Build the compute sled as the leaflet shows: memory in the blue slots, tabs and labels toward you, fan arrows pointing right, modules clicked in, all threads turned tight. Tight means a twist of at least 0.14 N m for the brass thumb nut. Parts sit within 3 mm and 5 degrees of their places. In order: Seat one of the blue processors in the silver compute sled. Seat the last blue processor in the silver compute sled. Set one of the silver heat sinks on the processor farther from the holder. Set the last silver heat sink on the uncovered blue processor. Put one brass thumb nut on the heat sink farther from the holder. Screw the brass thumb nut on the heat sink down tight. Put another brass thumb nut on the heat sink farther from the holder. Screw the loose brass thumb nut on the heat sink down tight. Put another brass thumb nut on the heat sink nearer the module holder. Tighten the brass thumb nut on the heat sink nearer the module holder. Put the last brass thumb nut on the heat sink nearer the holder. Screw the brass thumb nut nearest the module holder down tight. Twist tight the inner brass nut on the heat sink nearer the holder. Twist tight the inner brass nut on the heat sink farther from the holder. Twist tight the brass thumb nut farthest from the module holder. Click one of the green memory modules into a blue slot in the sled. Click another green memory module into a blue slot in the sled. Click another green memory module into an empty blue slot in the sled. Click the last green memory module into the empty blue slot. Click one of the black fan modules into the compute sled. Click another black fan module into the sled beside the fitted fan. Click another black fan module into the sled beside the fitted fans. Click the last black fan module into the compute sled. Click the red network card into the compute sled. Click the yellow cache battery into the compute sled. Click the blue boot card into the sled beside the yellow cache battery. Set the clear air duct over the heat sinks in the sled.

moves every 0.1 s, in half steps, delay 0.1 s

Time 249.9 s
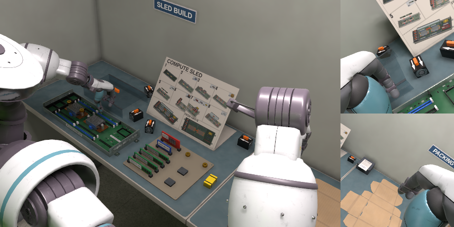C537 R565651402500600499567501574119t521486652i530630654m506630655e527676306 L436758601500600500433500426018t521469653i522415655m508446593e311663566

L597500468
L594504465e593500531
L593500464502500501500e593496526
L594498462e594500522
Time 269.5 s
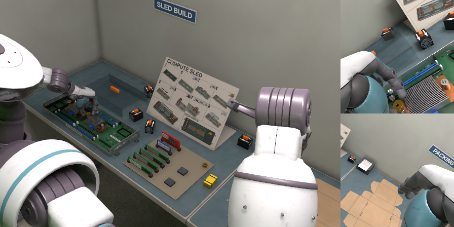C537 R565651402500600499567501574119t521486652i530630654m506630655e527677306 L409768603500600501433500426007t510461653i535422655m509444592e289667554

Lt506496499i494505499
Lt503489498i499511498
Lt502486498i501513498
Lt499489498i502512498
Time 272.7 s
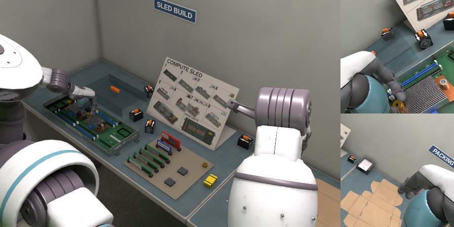C537 R565651402500600499567501574119t521486652i530630654m506630655e527677306 L409767602500600501433500426000t510455653i535431655m509444592e289667554

Lt495500499i504497500
Lt495502500i505496501
Lt499504500i501494501
Lt506507500i494492500
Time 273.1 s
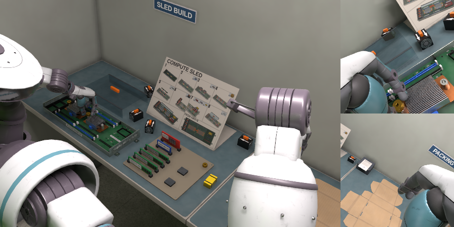C537 R565651402500600499567501574119t521486652i530630654m506630655e527677306 L409768603500600501433501426000t504455653i539429655m509444592e289667554

Lt513509500i488491500
Lt515508500i486493500
Lt511502500i491499500
Lt506494499i496507499
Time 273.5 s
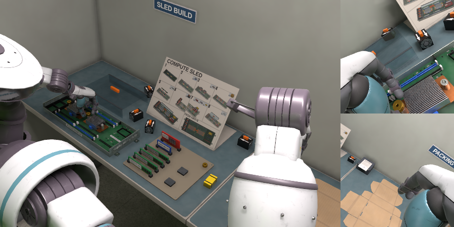C537 R565651402500600499567501574119t521486652i530630654m506630655e527677306 L409768603500600501433501426013t518465653i526419655m509444592e289667554

Lt503488498i500513498
Lt502487497i501513497
Lt499489497
Lt498489497i503511497
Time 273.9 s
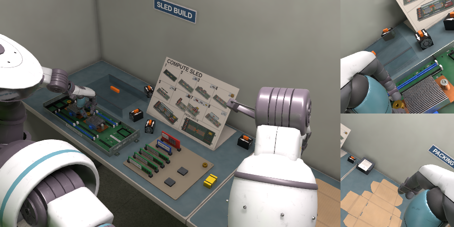C537 R565651402500600499567501574119t521486652i530630654m506630655e527677306 L409768603500600501433501426006t522460653i524424655m509444592e289667554

Lt497489498i504511497
Lt496488498i505512497
Lt496487498i504512497
Lt497486498i504513497
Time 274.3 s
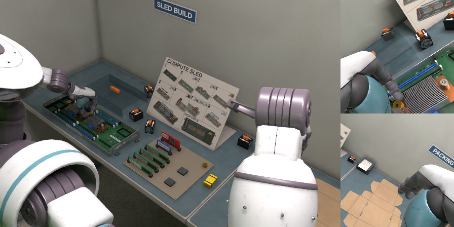C537 R565651402500600499567501574119t521486652i530630654m506630655e527677306 L409768602500600501433501426004t516459653i529426655m509444592e289667554

Lt499485498i503513497
hold
Lt502486498i499511497
Lt496499500i504498500
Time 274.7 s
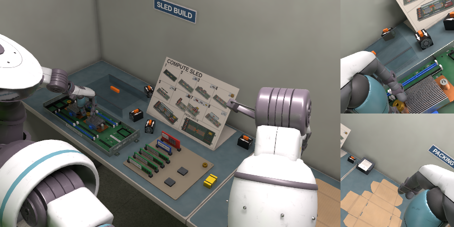C537 R565651402500600499567501574119t521486652i530630654m506630655e527677306 L409767602500600501433501426000t509455653i535431655m509444592e289667554

Lt495501500i506496500
Lt497503499i504495500
Lt503507499i497493500
Lt511509500i490491500
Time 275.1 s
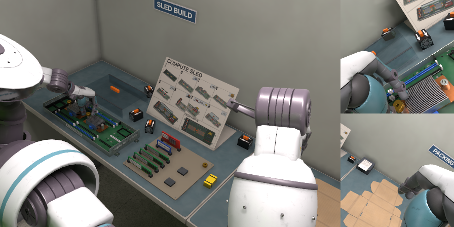C537 R565651402500600499567501574119t521486652i530630654m506630655e527677306 L409768603500600501433501426000t504455653i540428655m509444592e289667554

Lt515509500i486492500
Lt512504500i488496500
Lt507497499i493504499
Lt504490498i499510498
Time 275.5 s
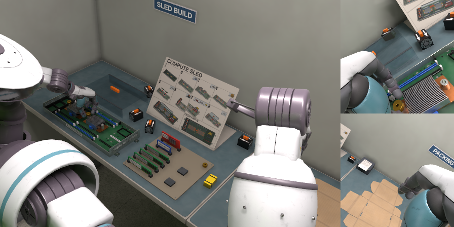C537 R565651402500600499567501574119t521486652i530630654m506630655e527677306 L409768603500600501433501426012t519465653i526419655m509444592e289667554

Lt502487498i501513498
Lt499489498i502511498
hold
Lt498489497i504511497
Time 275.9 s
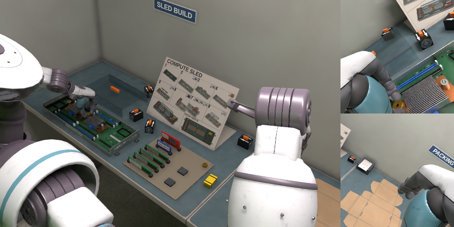C537 R565651402500600499567501574119t521486652i530630654m506630655e527677306 L409768603500600501433501426005t521460653i524424655m509444592e289667554

Lt497488497i504511497
Lt496487498i505512497
Lt497486498i504512497
Lt498485498i504512497
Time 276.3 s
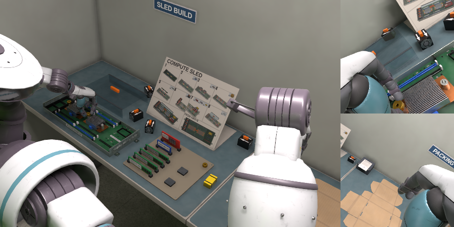C537 R565651402500600499567501574119t521486652i530630654m506630655e527677306 L409767602500600501433501426003t515459653i530427655m509444592e289667554

Lt500485498i502512497
Lt501486498i500511497
Lt496498500i503499501
Lt495501500i505496501
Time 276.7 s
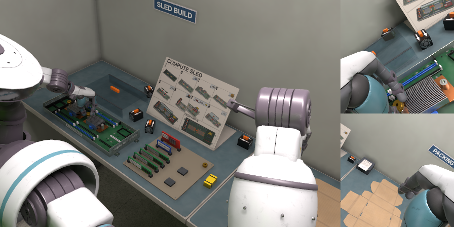C537 R565651402500600499567501574119t521486652i530630654m506630655e527677306 L409767602500600501433500426000t509455653i535432655m509444592e289667554

hold
Lt500504500i500494500
Lt508508500i493492500
L500500500t514509500i487491500
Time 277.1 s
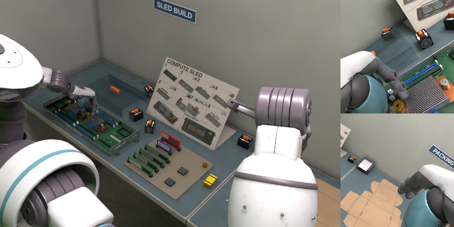C537 R565651402500600499567501574119t521486652i530630654m506630655e527677306 L409768603500600501433500426000t504456653i539427655m509444592e289667554

Lt515507500i487494500
Lt510501499i492500499
Lt505493498i497508498
Lt502487497i500513497
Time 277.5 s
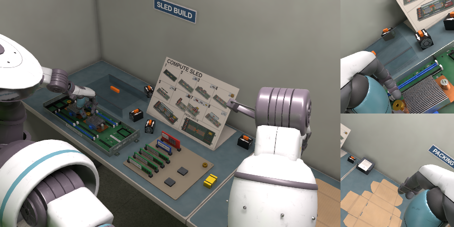C537 R565651402500600499567501574119t521486652i530630654m506630655e527677306 L409768603500600501433501426012t521464653i525419655m509444592e289667554

Lt499488498i501513498
Lt498489498i502511498
Lt497489497i503511497
Lt497488497i504511497
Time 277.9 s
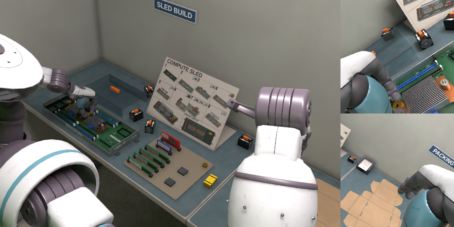C537 R565651402500600499567501574119t521486652i530630654m506630655e527677306 L409768603500600501433501426006t521461653i524424655m509444592e289667554

Lt497487497i505512496
Lt497486498i505512497
Lt498485498i504512497
Lt499485498i502512497
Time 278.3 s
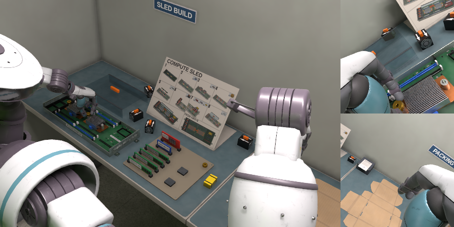C537 R565651402500600499567501574119t521486652i530630654m506630655e527677306 L409768603500600501433501426002t514459653i531427655m509444592e289667554

Li501512497
Lt496497499i503501500
Lt496500500i504498501
Lt495501500i505496500
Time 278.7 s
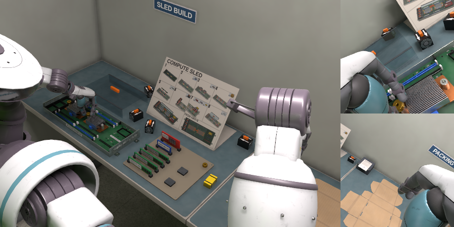C537 R565651402500600499567501574119t521486652i530630654m506630655e527677306 L409768603500600501433501426000t507455653i537431655m509444592e289667554

Lt498503500i502495500
Lt505507500i496493500
Lt512509500i489491500
Lt515508500i486493500
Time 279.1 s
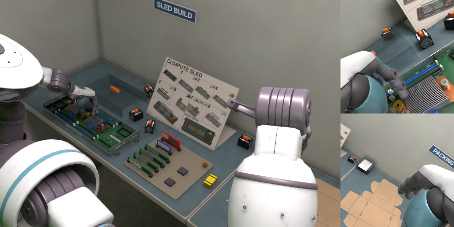C537 R565651402500600499567501574119t521486652i530630654m506630655e527677306 L409768603500600501433501426002t505458653i539426655m509444592e289667554

Lt512503500i489497500
Lt507496499i495505499
Lt503489498i499511498
Lt502487497i501513497
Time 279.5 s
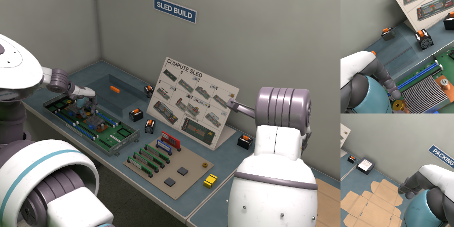C537 R565651402500600499567501574119t521486652i530630654m506630655e527677306 L409768603500600501433501426011t521463653i524420655m509444592e289667554

Lt499489498i502511498
L500500500t498489498
Lt497489497i503511497
Lt496488497i504511497
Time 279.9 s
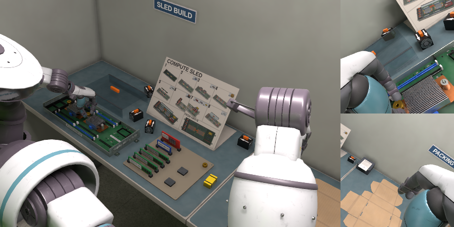C537 R565651402500600499567501574119t521486652i530630654m506630655e527677306 L409768603500600501433501426005t520460653i525425655m509444592e289667554

Lt496487498i505512497
Lt497486498i505512497
Lt498485498i503512497
Lt500485498i502512497
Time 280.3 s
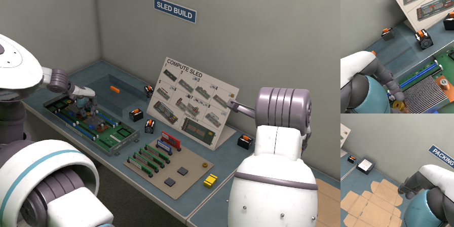C537 R565651402500600499567501574119t521486652i530630654m506630655e527677306 L409768602500600501433501426002t513459653i532428655m509444592e289667554

Lt501486498i500511497
Lt496498499i504499500
Lt495501499i505496500
Lt496502500i504494501
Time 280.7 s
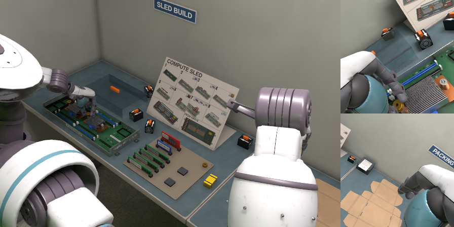C537 R565651402500600499567501574119t521486652i530630654m506630655e527677306 L409768602500600500433500426000t507454653i536432655m509444592e289667554

Lt502505500i499493500
Lt509508500i491491500
Lt514509500i486492500
Lt513506500i487496500
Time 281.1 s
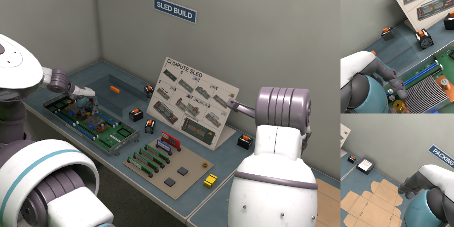C537 R565651402500600499567501574119t521486652i530630654m506630655e527677306 L409768603500600501433501426005t508459653i536424655m509444592e289667554

Lt509499499i493502499
Lt505491498i498509498
Lt503487498i501513498
Lt499489498i502512498
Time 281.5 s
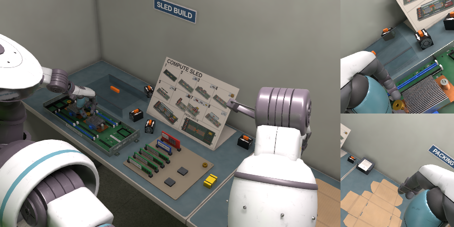C537 R565651402500600499567501574119t521486652i530630654m506630655e527677306 L409768603500600501433501426008t521462652i524422654m509444592e289667554

Lt498489498
Lt497489497i503511497
Lt497488497i504511497
Lt497487498i505512497
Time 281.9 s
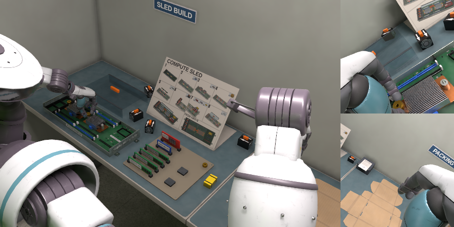C537 R565651402500600499567501574119t521486652i530630654m506630655e527677306 L409768603500600501433501426005t519460653i525424655m509444592e289667554

Lt497486498i504512497
Lt498486498i503512497
Lt500485498i502512497
Li501512497
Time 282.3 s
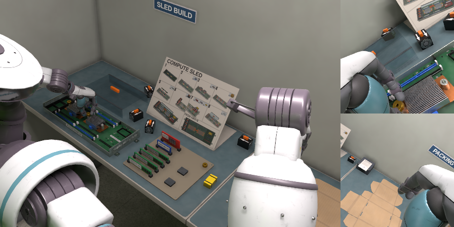C537 R565651402500600499567501574119t521486652i530630654m506630655e527677306 L409768602500600501433501426000t511457653i532428655m509444592e289667554

Lt497497500i504501500
Lt496500499i505498500
Lt495502499i505496500
Lt499504500i501494500
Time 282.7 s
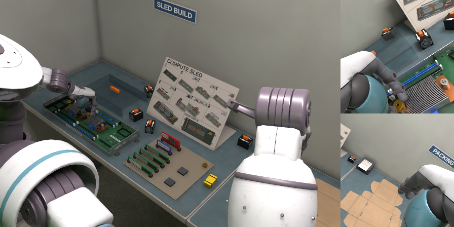C537 R565651402500600499567501574119t521486652i530630654m506630655e527677306 L409768603500600501433501426000t506455653i538431655m509444592e289667554

Lt506508500i494492500
Lt513509500i488491500
Lt515508500i486493500
Lt511502500i491499500
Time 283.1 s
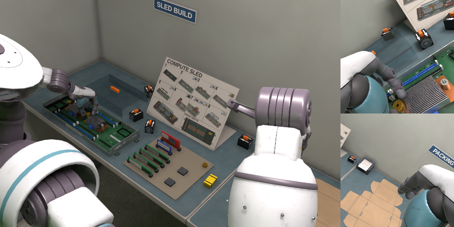C537 R565651402500600499567501574119t521486652i530630654m506630655e527677306 L409768603500600501433501426010t514463653i531420655m509444592e289667554

Lt506494499i496507499
Lt503488498i500513498
Lt502487498i501513498
Lt498489498
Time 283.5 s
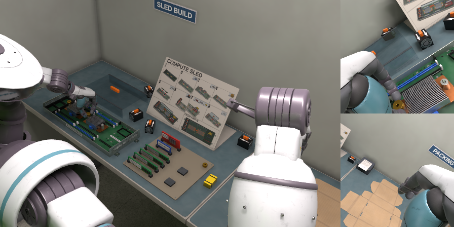C537 R565651402500600499567501574119t521486652i530630654m506630655e527677306 L409768603500600501433501426006t522461652i524424655m509444592e289667554

Li502510497
L500502500t497489497i504511497
Lt497488497i505511497
Lt496486498i505512497
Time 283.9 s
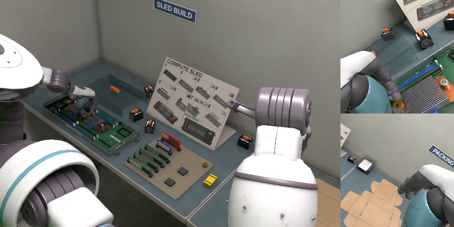C537 R565651402500600499567501574119t521486652i530630654m506630655e527677306 L409768603500600501433501426005t518460653i527425655m509444592e289667554

Lt497485498i504512497
Lt498485498i503512497
Lt500485498i501512497
hold
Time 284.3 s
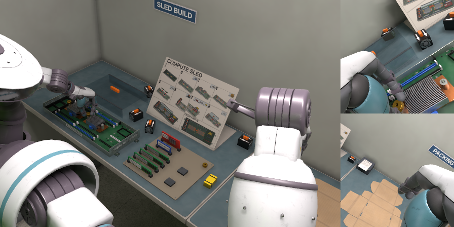C537 R565651402500600499567501574119t521486652i530630654m506630655e527677306 L409768602500600501433501426000t510456653i534430655m509444592e289667554

Lt496499499i504498500
Lt495501499i506495500
Lt497503500i504494501
Lt503506500i498492500
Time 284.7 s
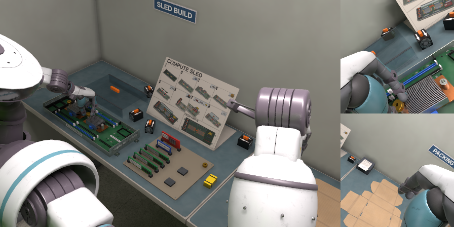C537 R565651402500600499567501574119t521486652i530630654m506630655e527677306 L409768602500600501433500426000t505455653i538430654m509444592e289667554

Lt510509500i490492500
Lt515509500i486492500
Lt513505500i488496500
Lt508498499i494503499
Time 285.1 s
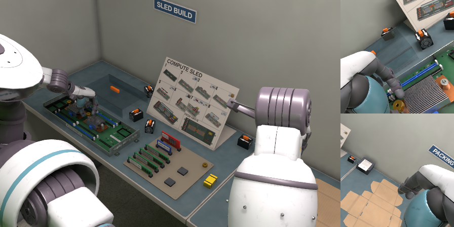C537 R565651402500600499567501574119t521486652i530630654m506630655e527677306 L409768603500600501433501426012t517464653i528419655m509444592e289667554

Lt503490498i498510498
Lt502486498i501513498
Lt499489498i502512498
Lt498489498
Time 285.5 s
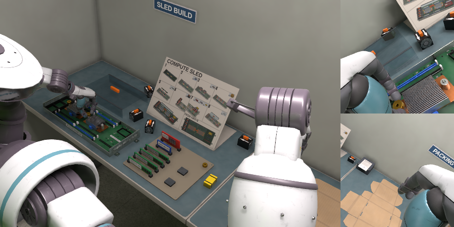C537 R565651402500600499567501574119t521486652i530630654m506630655e527677306 L409768603500600501433501426006t522461652i524424654m509444592e289667554

Lt497489497i503511497
Lt497488497i504512497
Lt497487498i505512497
Lt497486498i504512497
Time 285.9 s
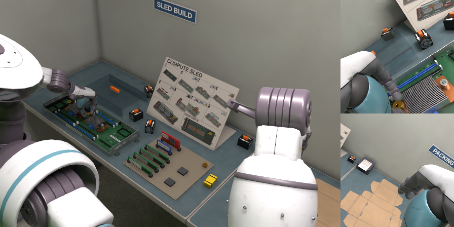C537 R565651402500600499567501574119t521486652i530630654m506630655e527677306 L409768603500600501433501426004t516459653i528425655m509444592e289667554

Lt498485498i503512497
Lt500485498i502512497
Li501512497
Lt497498500i504500500
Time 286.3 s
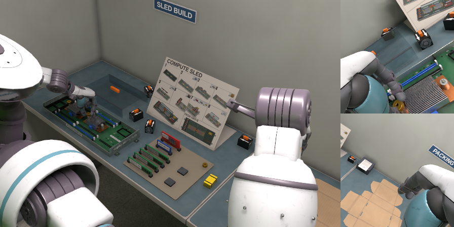C537 R565651402500600499567501574119t521486652i530630654m506630655e527677306 L409768602500600501433501426000t509456653i534430655m509444592e289667554

Lt495501499i505497500
Li505496500
Lt500505500i500494500
Lt508508500i493491500
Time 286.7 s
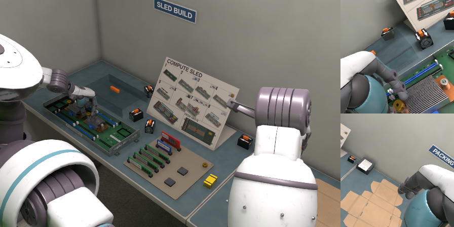C537 R565651402500600499567501574119t521486652i530630654m506630655e527677306 L409768603500600501433501426000t504455652i540429655m509444592e289667554

Lt514509500i487491500
Lt514507500i486494500
Lt509501500i491501500
Lt505493499i497508499
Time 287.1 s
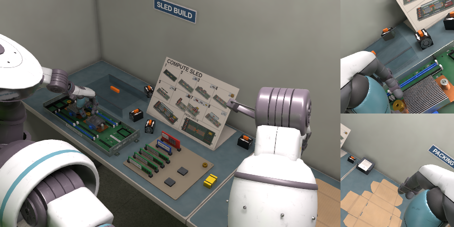C537 R565651402500600499567501574119t521486652i530630654m506630655e527677306 L409768603500600501433501426012t517464653i528419655m509444592e289667554

Lt503487498i501513498
Lt499488497i501512497
Li502510498
Lt498489497i503510497
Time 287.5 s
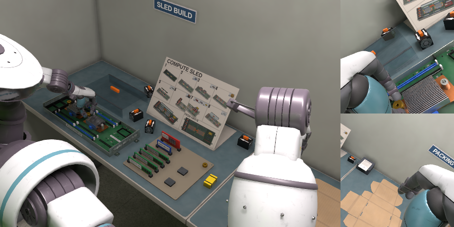C537 R565651402500600499567501574119t521486652i530630654m506630655e527677306 L409768603500600501433501426005t521460653i524424655m509444592e289667554

Lt497489497i504511497
Lt497488498i505511497
Lt497486498i505512497
Lt498485498i504512497
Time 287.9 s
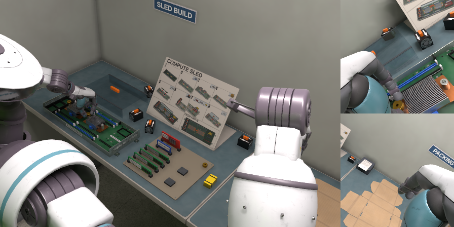C537 R565651402500600499567501574119t521486652i530630654m506630655e527677306 L409768603500600501433501426004t516460653i528426655m509444592e289667554

Lt499485498i502512497
Lt501485498i501512497
Lt496497500i503501501
Lt495499500i504498501
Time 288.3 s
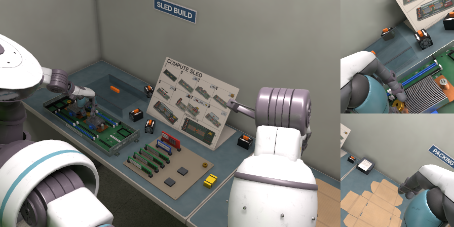C537 R565651402500600499567501574119t521486652i530630654m506630655e527677306 L409768602500600501433501426000t509455653i535431655m509444592e289667554

Lt495501499i505496500
Lt498503500i502495500
Lt505507500i496492500
Lt512509500i489491500
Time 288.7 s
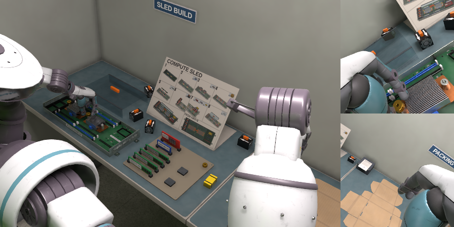C537 R565651402500600499567501574119t521486652i530630654m506630655e527677306 L409768603500600501433501426000t504456653i540428655m509444592e289667554

Lt515508500i486492500
Lt512503500i489497500
Lt507496499i495505499
Lt503489498i499512498
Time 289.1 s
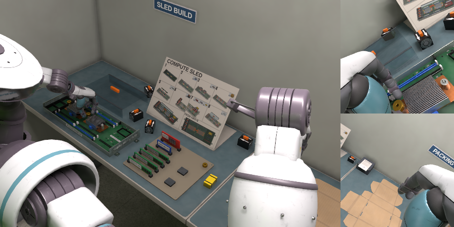C537 R565651402500600499567501574119t521486652i530630654m506630655e527677306 L409768603500600501433501426012t520464653i525419655m509444592e289667554

Lt502487497i501513497
Lt499489497i502511497
Lt498489497i503511497
Lt497489497i504511497
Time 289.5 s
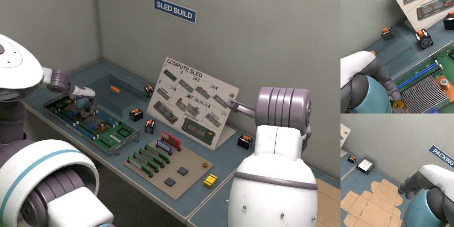C537 R565651402500600499567501574119t521486652i530630654m506630655e527677306 L409768603500600501433501426006t521460653i524424655m509444592e289667554

Lt496488498i504512497
Lt496487498i504512497
Lt498486498i504512497
Lt499485498i503512497
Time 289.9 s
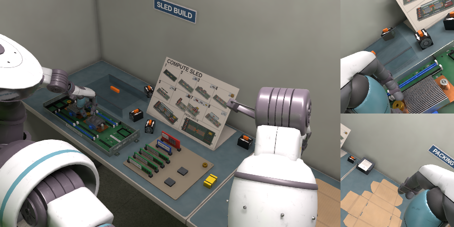C537 R565651402500600499567501574119t521486652i530630654m506630655e527677306 L409768602500600501433501426002t513458653i530427655m509444592e289667554

Li502512497
Lt502486498i500511497
Lt496498500i503500501
Lt495501500i505497501
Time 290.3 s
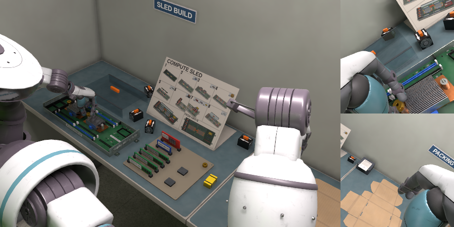C537 R565651402500600499567501574119t521486652i530630654m506630655e527677306 L409768602500600501433501426000t509455653i536431655m509444592e289667554

Lt496503500i504495500
Lt502506500i499493500
Lt509509500i492491500
Lt515509500i487492500
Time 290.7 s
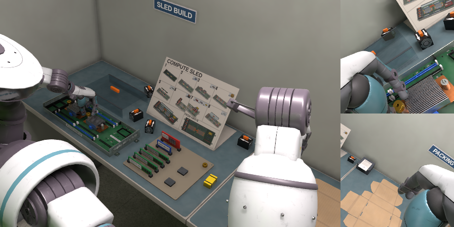C537 R565651402500600499567501574119t521486652i530630654m506630655e527677306 L409768603500600501433501426001t505457653i539427655m509444592e289667554

Lt513505500i487496500
Lt508499499i492502499
Lt504491498i497509498
Lt503487497i501513497
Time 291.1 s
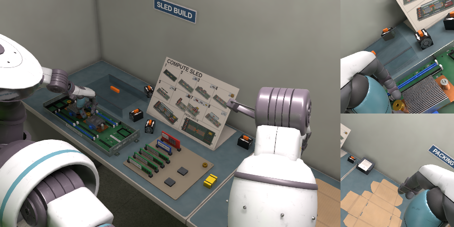C537 R565651402500600499567501574119t521486652i530630654m506630655e527677306 L409768603500600501433501426011t520464653i524420655m509444592e289667554

Lt499488498i502512498
L500500500
Lt498489497i503510497
Lt497488497i504511497
